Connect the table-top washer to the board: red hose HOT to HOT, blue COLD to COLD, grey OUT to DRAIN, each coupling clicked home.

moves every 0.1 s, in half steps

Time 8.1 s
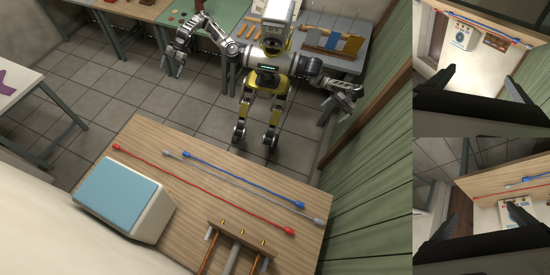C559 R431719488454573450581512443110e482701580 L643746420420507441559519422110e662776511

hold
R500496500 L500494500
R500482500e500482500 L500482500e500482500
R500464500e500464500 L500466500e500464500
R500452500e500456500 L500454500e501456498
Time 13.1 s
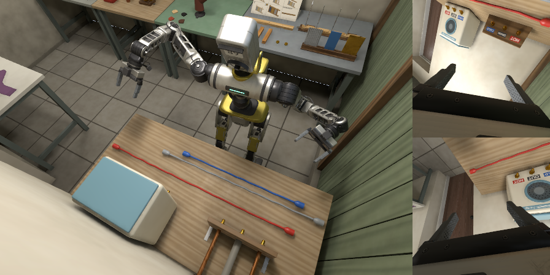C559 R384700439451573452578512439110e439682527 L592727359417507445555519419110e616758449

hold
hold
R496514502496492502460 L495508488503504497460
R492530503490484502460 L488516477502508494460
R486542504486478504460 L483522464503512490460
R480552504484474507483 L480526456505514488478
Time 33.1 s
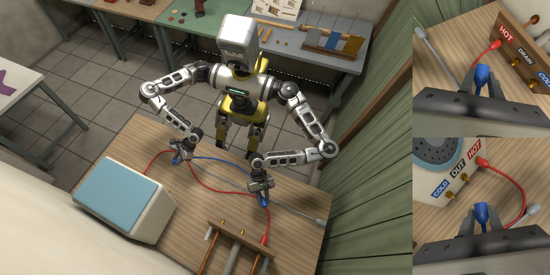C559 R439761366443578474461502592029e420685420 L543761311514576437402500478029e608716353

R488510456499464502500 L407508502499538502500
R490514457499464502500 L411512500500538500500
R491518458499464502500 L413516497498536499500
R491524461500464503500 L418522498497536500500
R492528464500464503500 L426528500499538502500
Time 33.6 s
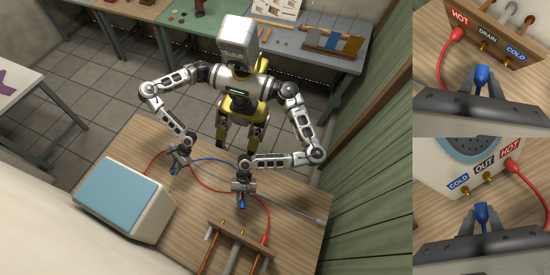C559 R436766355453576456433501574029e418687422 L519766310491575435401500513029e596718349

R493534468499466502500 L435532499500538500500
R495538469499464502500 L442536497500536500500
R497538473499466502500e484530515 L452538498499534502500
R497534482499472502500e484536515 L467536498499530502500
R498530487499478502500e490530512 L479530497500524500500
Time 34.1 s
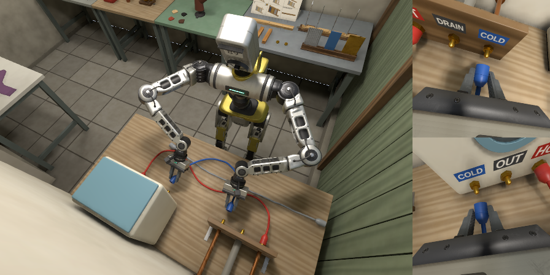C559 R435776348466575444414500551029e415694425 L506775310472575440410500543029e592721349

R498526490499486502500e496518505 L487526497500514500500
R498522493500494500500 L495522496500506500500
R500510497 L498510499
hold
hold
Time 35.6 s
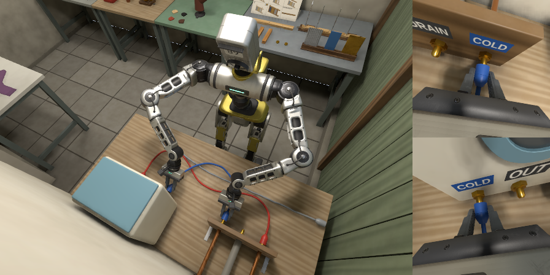C559 R430781338474581447411501545029e417698422 L500783301471578444411500545029e584723349

R497500492 L495500493
hold
hold
hold
R494500492 L495502493
R490500484 L492502485
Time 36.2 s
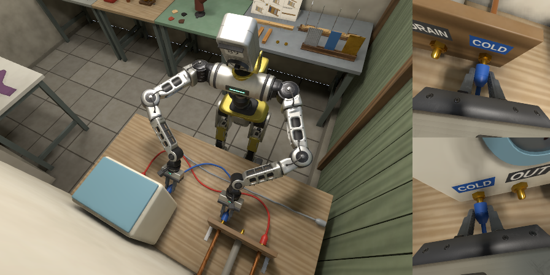C559 R430781337473581448411500546029e418698421 L500783300471578444411500545029e583723349

R487500478 L488502480
R488500477 L487502478
R487500475 L488502480
R485500474 L487502475
R487500475
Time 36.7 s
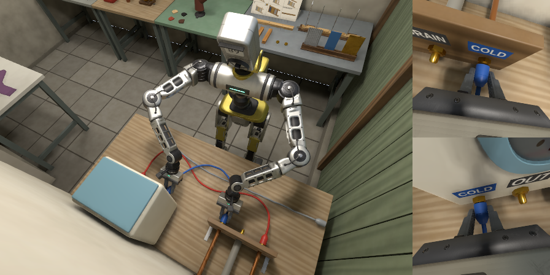C559 R428781335474582449411500546029e419699419 L499783297472578444411500545029e581723349

R490500481 L490502484
hold
hold
R495500490 L494502492
R500500500 L500502500
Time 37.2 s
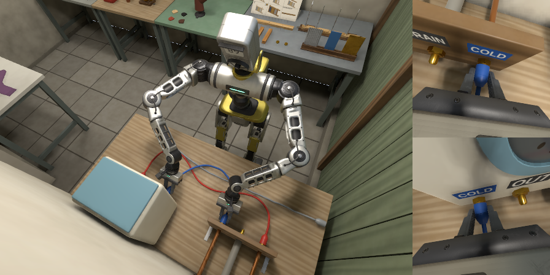C559 R428781335474582449411500546029e419699419 L499783297472578445411500545029e581723349

R502500504 L502502504
R505500507 L503502508
R505500507
hold
hold
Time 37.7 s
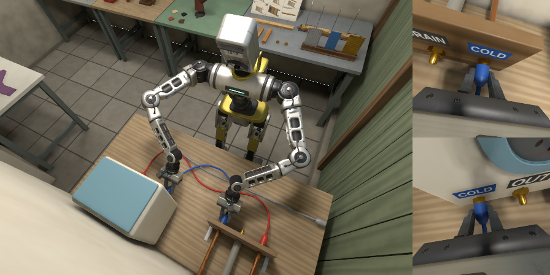C559 R428781335473581448411500546029e418699420 L499783297471577443411500545029e582723349

R503500505500500500526 L502502507501500498526
L500502506
R503500503 L502502504
R498496499 L501496498
R502484504 L506484502
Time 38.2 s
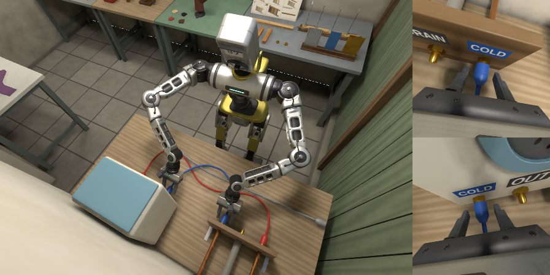C559 R428781335473581448411500546055e418699421 L499783298471578444411500545055e582723349

R505470515 L513468509
R508460528500506500500 L529458512500498500500
R508458536500512500500 L542458512500492500500
R504462538500522500500 L549462508500484500500
R502470538500532500500e500476506 L551470505500478500500
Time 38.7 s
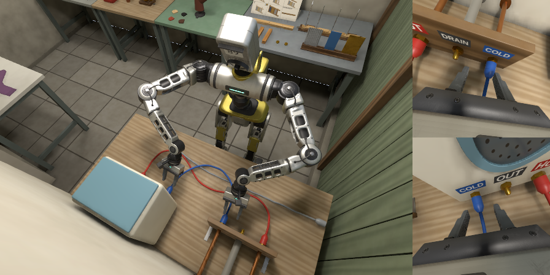C559 R430770344467581451417500556055e415693425 L509772301476578442408500538055e591718348

R499478538502536501500 L555478500500476500500
R499482541502538501500 L559480498500474500500
R499482544500538500500 L564480497500474500500
R499486547500536500500 L568484498501474498500
R498488548502536501500 L573488494501474498500
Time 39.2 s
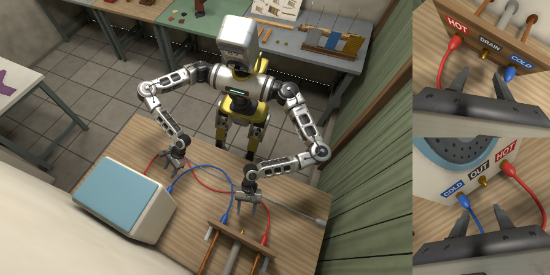C559 R430765356452580465441500581055e416689426 L526767301491578438401500515055e600716350

R498492548502538501500 L576490494500476500500
R500494550502538501500 L579492494500476500500
R500494552500536500500 L580494492500474500500
R500496552500536500500 L582496494498474499500
R497500553502538501500 L583498492498474499500
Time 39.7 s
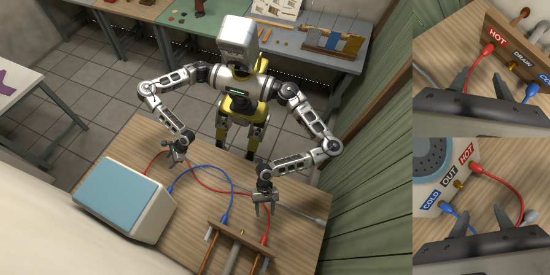C559 R429764370443580484473500596055e415689426 L548765299505577437400500491055e612714354

R498502551502538501500 L584498491500474500500
R500502552502536501500 L584500491500474500500
R500504552500536500500 L584502491501476498500
R498506551500536500500 L583504489501476498500
R500506550502536501500 L583506489500474500500
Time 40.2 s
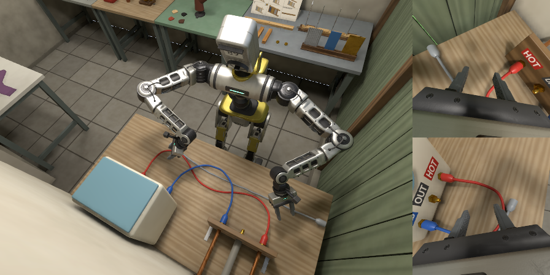C559 R429765384440580505507499600055e414691427 L571765297520578440405500468055e623712361

R500508550502536501500 L582506491500474500500
R500508550500538500500 L579506491500474500500e524486518
R499510547500538500500 L576508491500474500500
R500510543502536501500 L573510489498476499500
R500512543502536501500 L570512492498476499500
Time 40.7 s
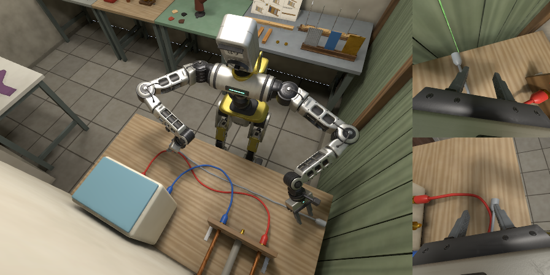C559 R429767396445579525540499592055e413694429 L592768294534577446415500447055e629710366

R502512541499536502500 L566510493500474500500
R502512538500536500500 L563510494500474500500
R503514534502538501500 L556512493500476500500
R502514531502538501500 L552514495500476500500
R502514528500536500500 L546514495500474500500
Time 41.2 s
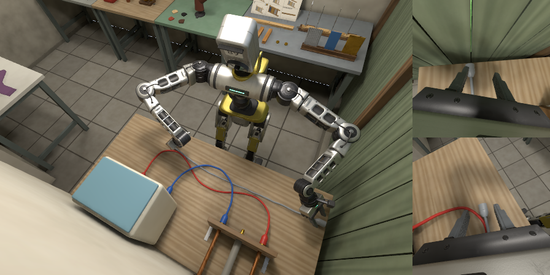C559 R429770405455579541567499574055e411698432 L606770293544577454429500430055e631710367

R502514525500536500500 L539512497500474500500
R503514521500536500500 L531512498498476499500
R504514517500536500500 L525512498498476499500
R504512511500532500500e497504503 L518512500500478500500
R503510508500526500500 L510510501500482500500
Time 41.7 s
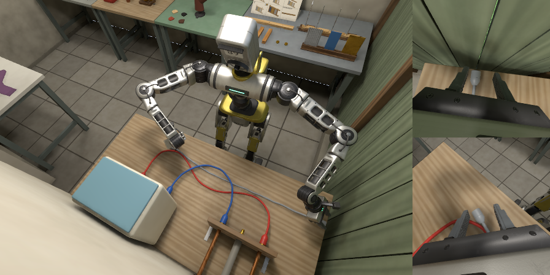C559 R430774411472579555588500547055e409701435 L615774292554577466448499415055e628712365

R503506503499518502500 L506506502500488500500
R502504501500512500500 L502504501500492500500
R500502500500506500500 L500502500
hold
R500500500
hold
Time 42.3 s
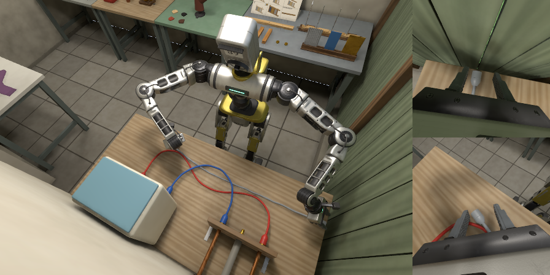C559 R430775411476579556592500540055e409701436 L615775292556577469452500412055e627712364

R500498500500498500487
R494492498500490500500 L502502501500498500500
R491484495500480500500 L502506504
R487484494502472501500 L502512504
R487490494502468501500 L502518504501498498500
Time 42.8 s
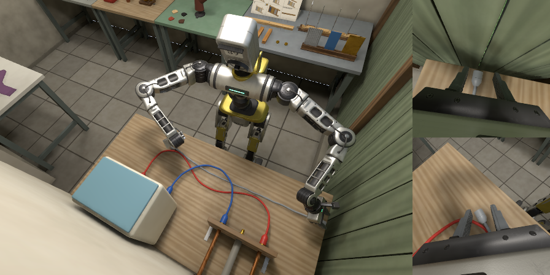C559 R428772410466579552584500554042e409699436 L616777293556577470453500412055e627713364

R488500492500468500500 L502526504
R490512494500468500500 L500530503
R491524495500466500500 L500534503500498500500
R495536496500468500500 L499538502
R497552497500480500500 L500540500
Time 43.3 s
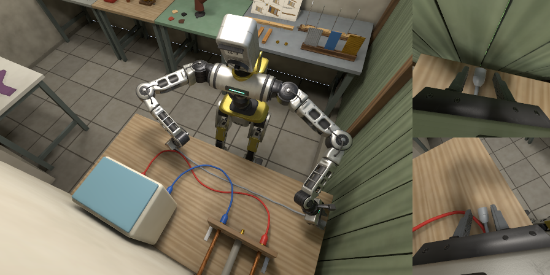C559 R426778409453579540565500576042e410700435 L616786294557577471455500411055e624716363

R498562499 L500540500
R498556499 L500530500
R500542500 L500520500
R500528500 L500512500
R500516500 L499508502
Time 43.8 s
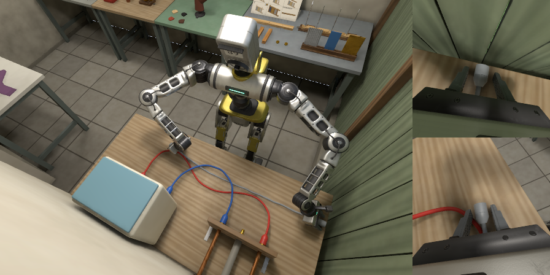C559 R426790409452578540564500577042e411707432 L616792294557577471455500411055e622719362

R500508500
hold
hold
hold
hold
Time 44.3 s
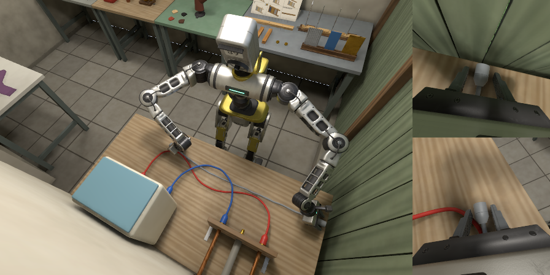C559 R426791409452579539564500577042e412708432 L616792294557577471455500411055e622719362

R500500500500500500460 L501500498500500500460
R500500500500500500460 L501500498500500500460
R500500500500500500490 L500500500500500500460
R500500500500500500490 L499500502500500500490
R500498500500500500490 L500498500500500500490
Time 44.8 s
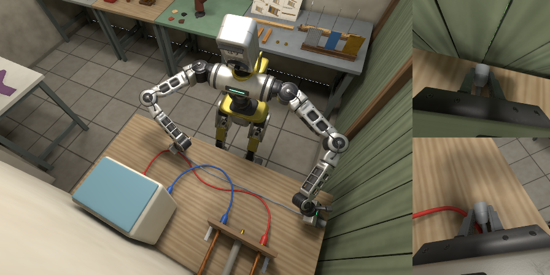C559 R426791409452579539564500577029e412708432 L616792294557577471455500411029e622719362

R500486497 L498486499500500500490
R498468496 L496468499
R497454492500490500500 L490454497500508500500
R495446488502478501500e496462505 L484446494498518499500e511488502
R490442481502470501500 L473442495498526499500e522472511
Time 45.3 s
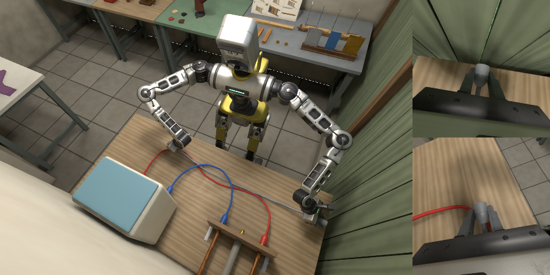C559 R425780406448578534555500583029e410702433 L613782293555576466447500415029e625716364

R490442475502466501500 L463442497500532500500
R489446472499464502500 L453444499500534500500
R489450467499462502500 L446450501500534500500
R489456464500462503500 L439454500500532500500
R488462461500464503500 L432460502500532500500
